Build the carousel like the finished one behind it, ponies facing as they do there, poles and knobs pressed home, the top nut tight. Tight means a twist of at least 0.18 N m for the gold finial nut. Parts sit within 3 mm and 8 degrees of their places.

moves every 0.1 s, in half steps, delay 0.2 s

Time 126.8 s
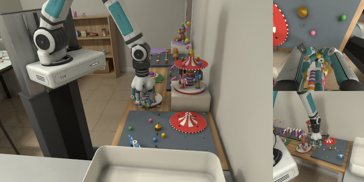C527 R501612446500600500447501585027t500478646i515496647m514517646r487516646l487496647e445463461

R510422540502578500500
R510426540502578500500
R510430542502578502500r507495497
R510436542502578502500
R510444542500578500500
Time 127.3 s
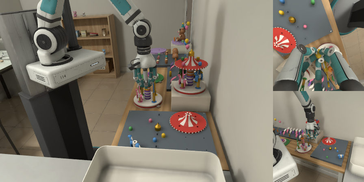C527 R504592457500600500515500599027t500478646i515496647m514517646r487516646l487496647e432457467

R510454540500578500500
R510460540500578500500
R510470540502578500500
R510478540502578500500
R510486540502578500500
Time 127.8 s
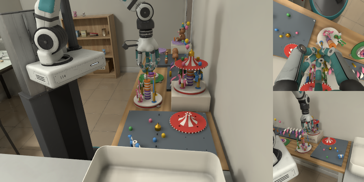C527 R507579468499600499576501564027t500478646i515496647m514517646r487517646l487496647e426455471

R510494542500578500500
R510504542500578500500
R510512542502576500500t500505498i489501495m493494496r507494496l509502495
R510516540502576500500
R510518540500578500500
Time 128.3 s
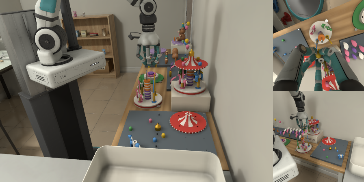C527 R511578480499600500600501498027t500478646i515496647m514517646r487517646l487496647e429456473

R508522540500578500500
R508524540500578500500
R509536536500572500500
R507548531500560498500
R501548518502536498500
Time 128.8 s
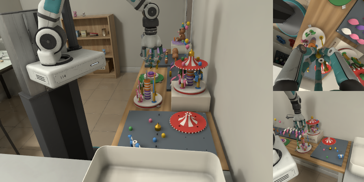C527 R514584491499600500575501434027t500478646i515495647m514517646r488517646l487496647e437459477

R499538506502514500500
R496520499
R498506500
hold
R498498500500500498500
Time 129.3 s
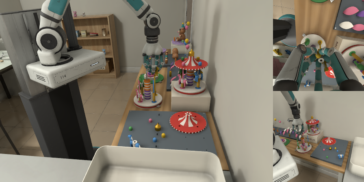C527 R515594494498600501558502418027t500478646i515495647m514517646r488517646l487496647e442462479

hold
hold
R496504497i489502494l510501495
R495512495
R495516495502500500500
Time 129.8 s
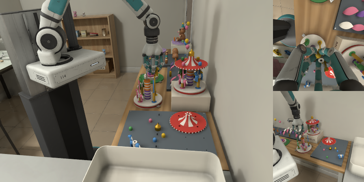C527 R515594494499600501558501418027t500478646i515495647m514517646r488517646l487496647e442462479

R496514497
R498508500
hold
hold
hold
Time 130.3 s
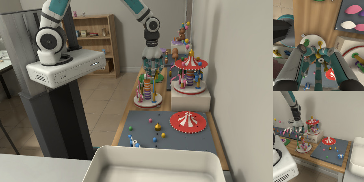C527 R515598494499600502558502419027t500478646i515495647m514517646r488517646l487496647e444463479

R498514500493500505500
R500534500486500512500
R502560502481500519500
R502574502477500521500
R500576502483500516500
R496568501t500504499i492501496m494496498r505496497l508501496
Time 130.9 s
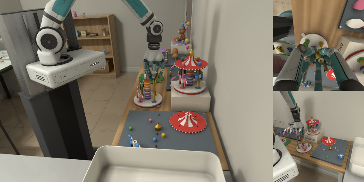C527 R515607494489599492558500418027t500478646i515495647m514517646r488517646l487496647e456472484

R496546499t500501500i497500499m498499500r502498499l503500499
R496526499t500499500i501500500m501500500r501500500l500500499
R496512499m501501500r500501500l499500500
Ri501500500
Rt500499500i501499500m500501500r499501500l499499500
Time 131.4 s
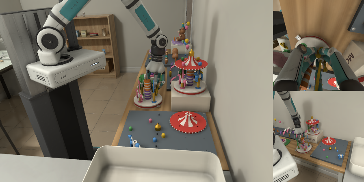C527 R515621494484598486558498419029t500477647i516495647m515517646r487517647l486496647e463479487

Rt500497500i503498500m501503500r498503500l497498500
Rt500493500i508497500m503506500r497505500l492497500
Rt500494500i511496500m503507500l490497500
Rt500497500i508498500m501504500r499502500l491497500
R498494500t500501500m499501500
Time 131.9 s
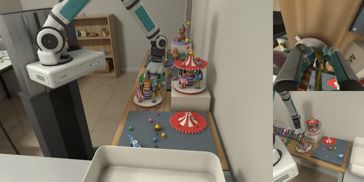C527 R515621494484598486558498419038t500472647i520493647m517521646r484521647l481494647e463479487

R498482500t500502500m498498500
R498462500t500502500
R498432500
R496404497
R497384495
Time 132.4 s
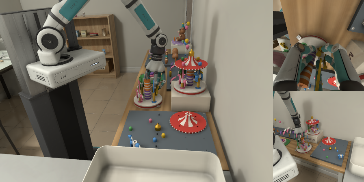C527 R515616494484598486558498419039t500472647i526492647m516523646r484522647l474492647e459475486

R495378491
R490386470498504498500
R485400443498508498500t500499500i501499500m501501500r499501500l499500500
R477434411499510496500
R474468391499512494500
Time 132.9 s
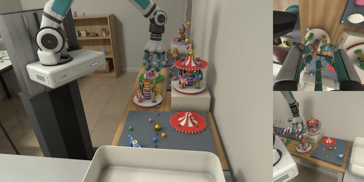C527 R514586489485598486556497418039t500473646i526492647m516522646r484522647l474492647e442462479

R472496382497514493500
R472512380497514493500
R472522380497514493500
R472524382497514493500
R472528382497512493500
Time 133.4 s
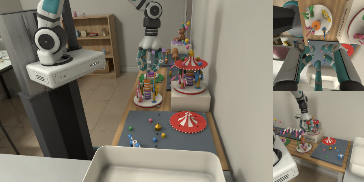C527 R507582460489599487546494411041t500472647i527491647m517523646r483523647l473491647e433457469

R469532384499512494500
R471534384499512494500
R471538386497514493500
R473542387497514493500
R473544387499512492500
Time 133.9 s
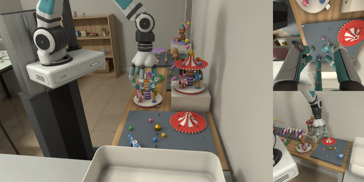C527 R500591429493599488535491407041t500472647i527491647m517523646r483523647l473491647e434459458

R473546389499512492500
R472548390499512494500
R476548395497512493500
R478544406497512493500
R484536435499508496500
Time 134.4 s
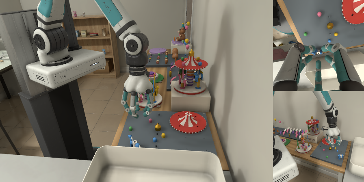C527 R494603399498599488523489403041t500472647i527491647m517523646r483523647l473491647e439465443

R489526464
R496512487
R498502498
hold
hold
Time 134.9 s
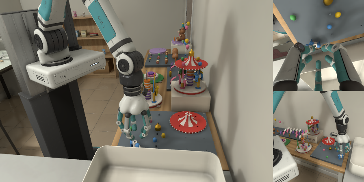C527 R491610387500599488518488402041t500472647i527491647m517523646r483523647l473491647e441469436

R498510500500502498500
R500522500
R500540502
R500552502
R498548500
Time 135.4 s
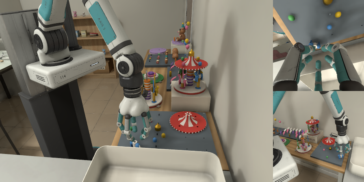C527 R491614387500599488517488402041t500472647i527491647m517523646r483523647l473491647e444471434

R498536500t500502500i498501500m499499500r502498500l503501500
R498522500t500505500i495502500m497496500r503496500l506502500
R498514502r503496500
Rt500505500i495502500m497496500r503495500l506502499
R496502499t500505500i495502500m497496500r504495500l506502499
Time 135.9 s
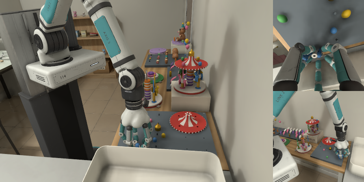C527 R491624387500599488517488402036t500475647i525492647m516521647r485521647l476492647e448477431

Rt500501500i495502500m497496500l502500499
R498500500t500499500i494502500m499500500r504495500
Ri494502499m500500499r504495499
Ri494502500r504495500
Ri494502500r504495500
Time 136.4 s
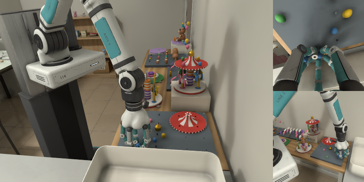C527 R491625387500599488517488402027t500477647i518494647m513519647r489515647l478494647e448477430

Rt500501499i498500499m500499500r501499499
R498500502500502500500t500505498i494502496m497495498r503495496l506501497
Rt500508497i490503493m494492496r506492493l511502495
R498500500t500507497
R498496500r506493495
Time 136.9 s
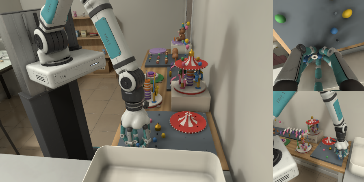C527 R491625387500599488516488402024t500477646i515495647m513518646r491512647l479494646e448477430

R496482499i492504495
R498464500
R499434504500498500500r505494496
R504408515500492500500
R513410549502478500500
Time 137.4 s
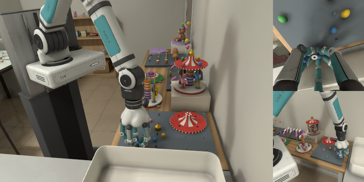C527 R491620387500599488516488402022t500478646i514495647m512517646r492511646l480495646e445473433

R521430584504462501500
R528452606504452501500
R529468614504448501500
R531478616504446501500
R531480616504446501500
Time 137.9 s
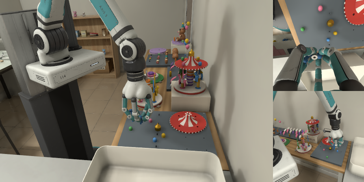C527 R497601406503599490544490411022t500478646i514495646m512517646r492511646l480495646e437462449

R531480616504446501500
R530480618504446499500
R532480618504446499500
R530480618502444498500
R533480616503444496500
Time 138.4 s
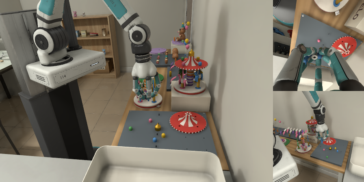C527 R505596437507600495581491443022t500478646i514495646m512517646r492511646l480495646e435458461

R531482616503446496500i493505496m496492496l510500496
R529486612503450496500
R527492601501454496500
R518504568501468496500
R507516531502484498500
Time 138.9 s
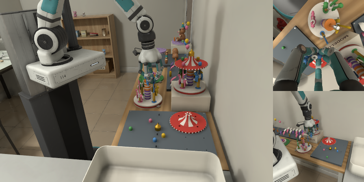C527 R514592468510599499599490487022t500478646i515495647m513517646r492511646l480495646e435458471

R501514508
Rt500506497r505495497
hold
hold
R498502498496502497500
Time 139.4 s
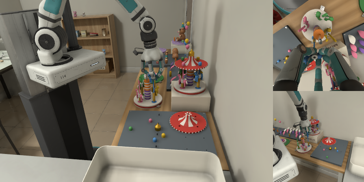C527 R516594475511599501599489498022t500478646i515495647m513517646r492511646l480495646e438459472

R499506496494504497500
R498510498496504499500
R496512499
R496512499
R496508497
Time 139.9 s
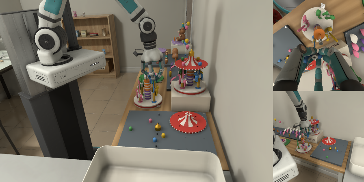C527 R516596474512599498599488496022t500478646i515495647m513517646r492512647l480495646e439460472

R498504498
hold
hold
Rm494492495
R498500500
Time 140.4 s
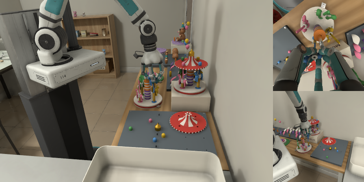C527 R516598474512599498599488496022t500478646i515495647m513517646r492511647l480495646e440460472

R498508500499500508500
R500518500500500516500
R502538500501500520500
R502556498503500523500
R500556498502500514500
R498548498t500505498i495504497m497494497r503497498l508500497
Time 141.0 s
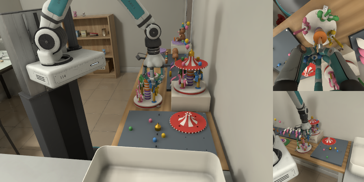C527 R516606474498600499600502496022t500478646i515495647m512517645r492511646l480495646e451467473

R496532499500500500500t500502499i498501499m499498499r501499499l503500499
R496520499t500500499i500501500m500501500r500501500l499500500
R498510500i501500500m500501500
Rt500499500m500501500r499501500l499500500
Rt500499500i501500499m501501500r499501500l499499500
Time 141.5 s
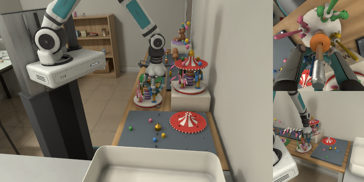C527 R517615474495600499600504496025t500476646i516494647m513518646r491512647l479494646e457471473

Rt500497500i503499499m502502500r498503500l497499500
Rt500494500i507498499m504505500r496506500l494497499
Ri509497500m504505501r494508500l495498500
Rt500497500m503503501r494508500l498498500
R498494500t500501501i505499501m501500501
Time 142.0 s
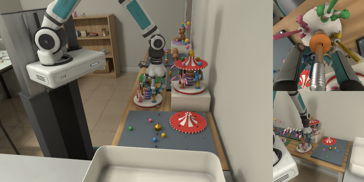C527 R517615474495600499600505496035t500471646i521493646m516522646r488517646l474493646e457471473

R498482500
R496464499i501500500m499499500
R496436499t500501500
R498410498500498500500
R504394488500492500500
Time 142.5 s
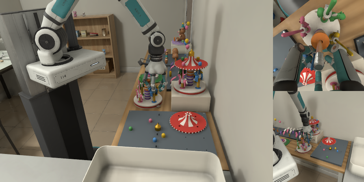C527 R517608474496600499600504496040t500472647i526491647m516523647r484522646l474492646e452468473

R512398476500480500500
R530430450502458500500
R544470426502438500500t500501499i499500500m499499500r501499500
R552514413502430498500
R552540411502428498500t500501500
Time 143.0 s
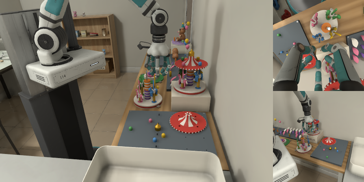C527 R523587464496600499597504525039t500473647i526491647m516523647r484522646l474492646e444462469

R552554413502426498500
R552556415503426496500
R550558415501428496500
R550556415501428496500
R547554420501432496500
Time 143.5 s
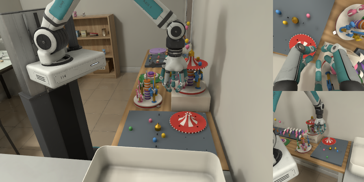C527 R537601441498600500560501580037t500473647i525491646m515522647r484521646l474492646e460475458

R541546429501440496500
R528532450499458496500
R517518470498474498500
R506506487498488498500
hold
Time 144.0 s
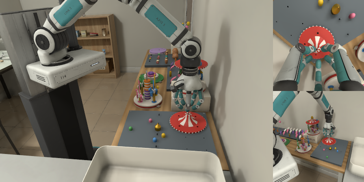C527 R547612425500600501518499598037t500473647i525491646m515522647r484521646l474492646e469488449

hold
hold
R498510502
R498524502
R498532502
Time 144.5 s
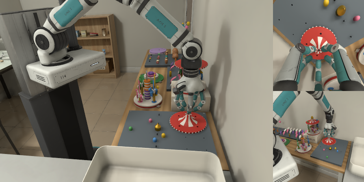C527 R547613425500600500516500599037t500473647i525491646m515522647r484521646l474492646e469488449

R498532502t500502500i499501500m499499500r501499500
R498528500t500505500i496502500m497496500r503497500l504501500
R498518500t500505500
R496508499t500505500i495502500m497496500r503496500
Rt500505500i495501500m497496500r502496500l504501500
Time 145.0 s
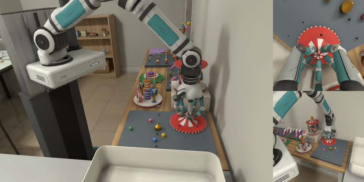C527 R548621425500600500517500599031t500477647i523493647m514519647r486519646l476492646e472493448

Rt500505500i495501500m497496500r502496500l504501500
Rt500500499i495502500m500499500r500499500
R498496500i500500499l504502500
R498484500i500500499r500500499l504502500
R498464500t500502500i497501499m499497499r502498499l500501500
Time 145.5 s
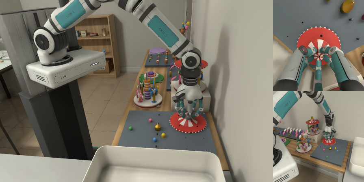C527 R547621425500600500517500599027t500479647i519494648m512518647r487517647l481493646e472493448

R496432499t500507498i489503496m494491496r506492496l506502496
R496404501t500510495i484505492m491487492r509488493l512504493
R495384503t500511494i483506491m490486491r509487492l514504492
R493378507t500512494i483507490m490485491r510486491l515505492
R485378518t500513493i481507489m490484490r511484490l517505490
